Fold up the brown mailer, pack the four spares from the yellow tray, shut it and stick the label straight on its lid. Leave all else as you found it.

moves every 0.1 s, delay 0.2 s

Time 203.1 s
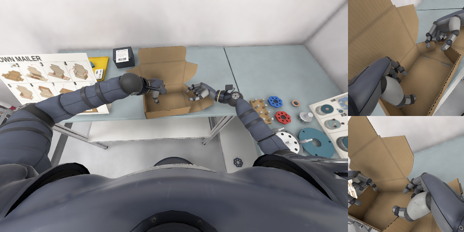C563 R523633349408535481478496597026t527517624i518571625m506544573r490540565l479539559e601614262 L486629341513599495467500406035t515488624i515419626m506457574r490460566l479461559e395587292 E498564

L498530503
L499524502
R492515497 L499519502
R494513497 L498514503t501499500
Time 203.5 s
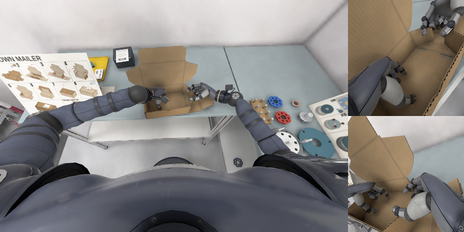C563 R522632349408535481478496597026t527517624i518571625m506544573r490540565l479539559e601614262 L486643342514599496467500406035t515488624i515419626m506457574r490460566l479461559e397592289 E498564

R495510498t491491500i498514500 L498515502
R495507499t491493500i498511500r500500501 Lt501497500
R496503499t492498500i498506500m500499501l500500501 Li500499500
R498498500499500498500t492502500i498501500r500500501 L498515500t502495501
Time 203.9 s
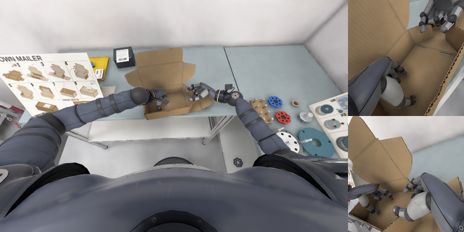C563 R522632349409535479477497597029t524516624i517575626m506544573r490540565l479539559e601614262 L486645343514599496467500406037t514490624i515420626m506457574r490460566l479461559e397593289 E498564

R503494502500500495500t492502500i498499500m500500501 Lt502494501i500498500
R514495505501501489500t495507499i500493499m500500499 Lt502493501
R523499507502501484500t499514498i501487498m500500497r500500498l501501498 Li500497500
R524503507503501481500t500499500i500501500m500501500r500500501l501500500 Lt502492501
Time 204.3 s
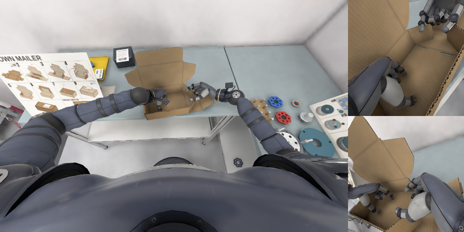C563 R525630349412543480477499597026t515518624i515575625m506543574r490540566l479539559e607610263 L487644342514599495466500406037t514490624i515421625m506457574r490460566l479461559e398593289 E498564

R519507506503500479500m500500501r500500501
R508512505504500479500l500500501 Lt502491500i500497500
R500515503504500481500 Lt502495500i500501500
R497512502502500488500 L498515500t501490499i500509499m500500499r500500498l500499499
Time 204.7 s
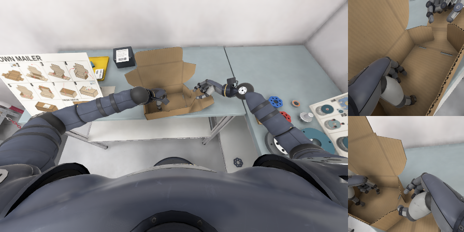C563 R533632350427566483478501598025t515520624i515575625m506544574r490540566l479539559e614602267 L486644342513599495466499406036t514490625i515420625m506457574r490460566l479461559e398592289 E498564

R498506502501500495500 Lt501482498i501516498m500500497r500500497l501500497
Lt502479497i502518497l501499497
R500502502 Lt501481498i501510499m500500497r500500497
Lt501498501i499486502m500500502r500500502l500500502
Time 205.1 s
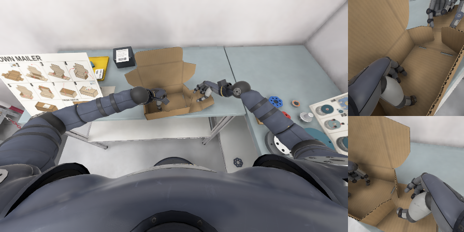C563 R533637350438577486478500598027t515518624i515576625m506543574r490540566l479539559e614601268 L486645342513599494466499406031t514490624i516430624m506457572r490460564l479461557e398592289 E498564

Lr500500502l500500502
Li499486501
Li499488501m500500502r500500501l500500502
Lt501495501i499489501
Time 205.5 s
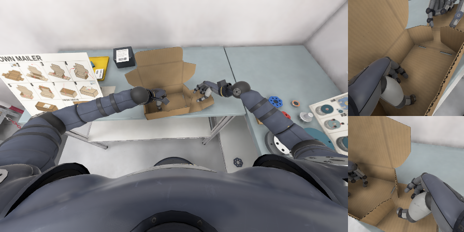C563 R533637350438577486478500598027t515518624i515576625m506543574r490540566l479539559e614602268 L486645342513599495466499406034t514491624i516426625m506457573r490460565l479461558e398592289 E498564

R497501501500500499500 L497515499i499490500
R493501501500501497500 Lt502494500
R486500500500502495500 Lt502494500i500493500
R480499499501502493500 Lt501493500i500501500
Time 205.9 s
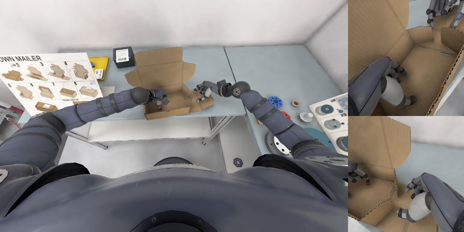C563 R532637350438578486478500598027t515518624i515576625m506543574r490540566l479539559e613602268 L486644343513599495466500406038t515490625i515416625m506457574r490460566l479461560e397592289 E498564

R478498499502502492500 Li500503501
R479499499502502491500 Lt501492500
R481500499501501491500 Lt501491500i500505500
R482501499501500491500
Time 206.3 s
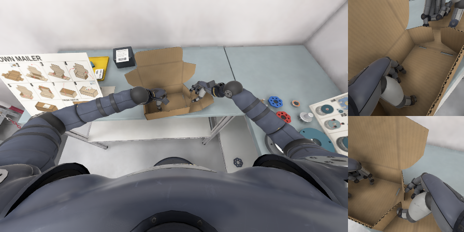C563 R523636349448585490482500598027t515518624i515576625m506543574r490540566l479539559e607606272 L486644343513599495466500406040t515491624i515415626m506457574r490460566l479461560e398592289 E498564

R483501499501500491500 Lt502490500i501506500
R484500499501500492500 Lt502489500
R487500500501500494500 Li501506500
R492501501501500496500 Lt501488500
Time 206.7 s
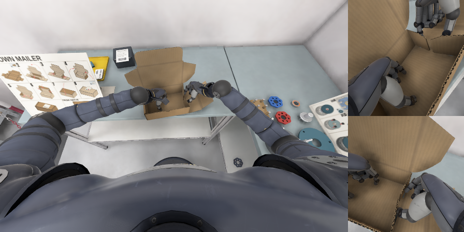C563 R516636348460591492482501598027t515518624i515576625m506543574r490540566l479539559e600609276 L486644343513599495466500406039t515491624i515416625m506457574r490460566l479461560e397592289 E498564

R496502501 Lt501487500i500507500
R498502501500499499500 Lt501486500
hold
Lt501485499i500507500
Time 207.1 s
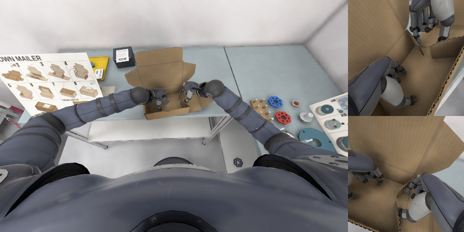C563 R514636347463593493482500598027t515518624i515576625m506543574r490540566l479539559e598610278 L486644343513599495466500406038t515490624i515418625m506457574r490460566l479461560e397592289 E498564

hold
Rt500500501 Lt502485499
Lt502484499
R500502502499500502500i499500500
R499502502499500504500 Lt502483498i501506499
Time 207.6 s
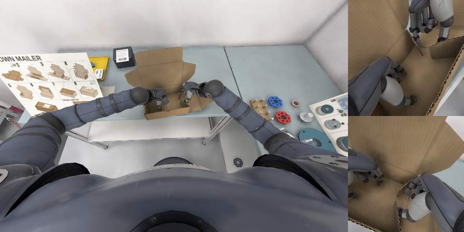C563 R514636347464593493482500598027t515518625i515576625m506543574r490540566l479539559e598610278 L486644342513599495466500406037t515490624i515419626m506457574r490460566l479461560e397593289 E498564

R496502502499500505500t500496500i499504500
R493502501498500505500t500499499i500501500 Lt502482498
R492502501499500504500t500493499i500507500
R493502502499500503500t501497499i501502500
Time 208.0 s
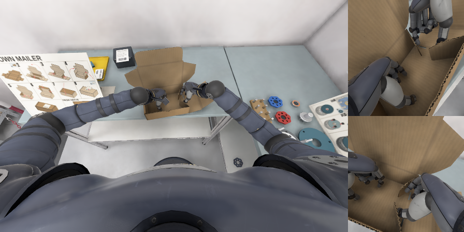C563 R512636347457590492482500598030t514516625i514578625m506543574r490540566l479539559e598611277 L486645342513599495466500406035t515489624i515421625m506457574r490460566l479461560e397593289 E498564

R495502502t501490499i501509499 Li500503501
R496501502499500501500t501495500i501504500 Lt502482499i500502501
R497502502500500501500t501489500i501510500
R497502502500500501500t501494500i501505500 Li500501500
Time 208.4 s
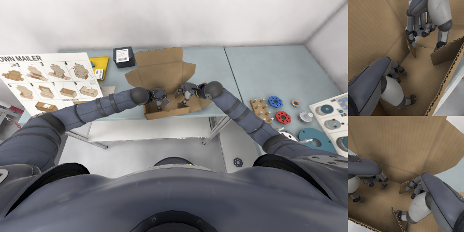C563 R510636346455589491482501598039t515509624i515584625m506543574r490540566l479539559e597612276 L486645342514599495466500406032t515487624i515422625m506457574r490460566l479461560e397593289 E498564

R497502502499500501500t501490499i501509499 Li500501500
R497502502499500502500i500506499 Li501500500
R497502502t501491499i500509499
Rt501495500i500505500 Lt501485499i500499500
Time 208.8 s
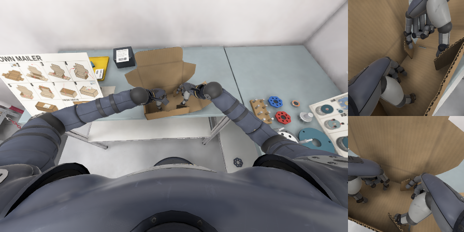C563 R508636346452587491482500598053t515500623i515593625m506543574r490540566l479539559e596612276 L486644342513599495466500406032t515486624i515421625m506457574r490460566l479461560e397593289 E498564

R499501503t502493500i500507500
R499501503t502496500i500504500 Lt501486499i500499500
R498502503t500493499i500506499 Li500499500
R498502502499500501500t499495500 Lt501487499
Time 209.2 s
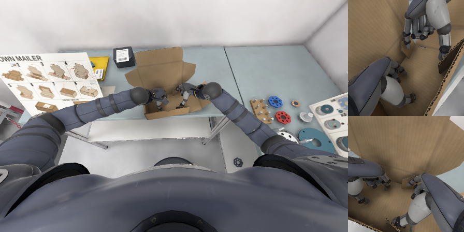C563 R508636346452588491482500598062t517494624i515599625m506543574r490540566l479539559e596612276 L486644342513599495467500406032t515486624i515421625m506457574r490460566l479461560e397593289 E498564

Rt499494499i500506499 Li500498500
R499502503t499498500i500503500
R499502503t500497499i500504499 Lt501488499
R499501503500500501500i500502499 Li500497500
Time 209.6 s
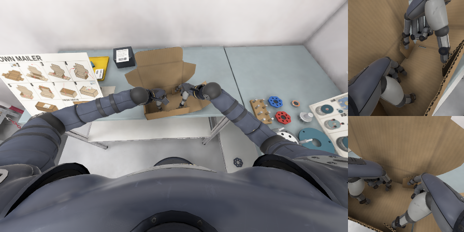C563 R507636346452587490482501598069t515490623i515604624m506543574r490540566l479539559e595613276 L486645342513599495466499406032t515485624i515421625m506457574r490460566l479461560e397593289 E498564

Rt500499500i500501500 Li500497501
Rt500509503i500495502r500500499 Lt501489500
Rt500517504i500488503m500500497r500500497l500500497
Rt500520503i500483503 Li500496500
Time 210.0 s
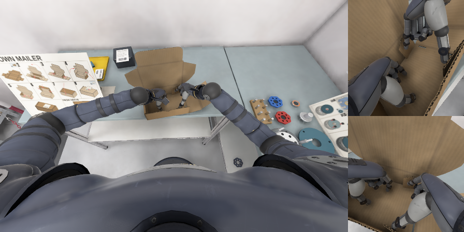C563 R507636346451587491482500598064t515493625i515601625m506543574r490540566l479539559e595613276 L486644342514599495467500406032t515486624i515421626m506457574r490460566l479461560e397593289 E498564

Rt500511502i500490502m500500497r500500497l501500497 Lt501490499
Rt500503500i500498500m500500497r500500497l501501498 Li500495500
Rt500495499i500505499m500500497r500500497l501501498
Rt500492499i500507499m500500497r500500497l500500498 Lt501491499
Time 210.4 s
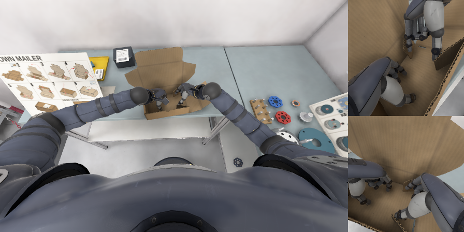C563 R507636346451587491482500598042t515508627i515587628m506543570r490540562l479540556e595613276 L486644342513599495466499406032t515486624i515420625m506457574r490460566l479461560e397593289 E498564

Rt500491499i500508499m500500497l500500498
R500502503t500492499i500506499m500501498r499501499 Lt501491500
Ri500504499m500501500r499502500l500501500 Lt501491500
Rt500502500i500498500m500500501l500500501
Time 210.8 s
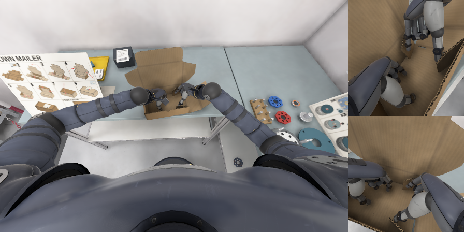C563 R507636346451587491482500598054t515500626i515595627m506544567r490540560l479540554e595613276 L486645342514599495466500406033t515486624i515420625m506457574r490460566l479461560e397593289 E498564

Rt500510501i500491501r500501500 Lt501492500i500495500
Rt501514501i501488501m500500498r500501498l500500499
Rt501509501i501494501m500500497l500501498
Rt501500500i500504499r500501497 Li499496500
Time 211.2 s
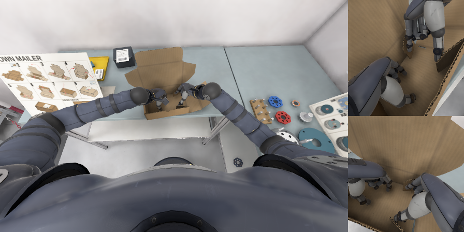C563 R507636346451587491482500598037t515510627i516580629m506544566r490542559l478540554e595613276 L486645342514599495466500406033t515486624i515419625m506457574r490460566l479461560e397593289 E498564

Rt500494500i500509499m500501498l500501498
Rt500491499i499511498m500501498r500501498 Lt500493500
Rt500490499i500513498m500501499r500501500 Lt501493500
Rt500495499i500509499l501500500
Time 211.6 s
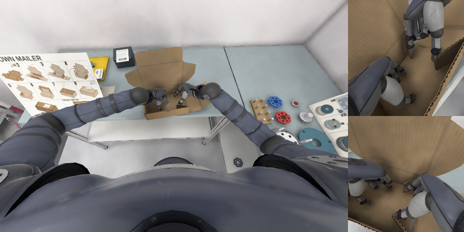C563 R507636346451587491482500598044t515506627i515585629m506545563r490543556l478542551e595613276 L486644342514599495466500406033t515486624i515419625m506457574r490460566l479461560e397593289 E498564

Rt500499500i500505499
Rt500503500i499500500r500500499
Ri500499500 Lt501494500
Rt500499500i500502500
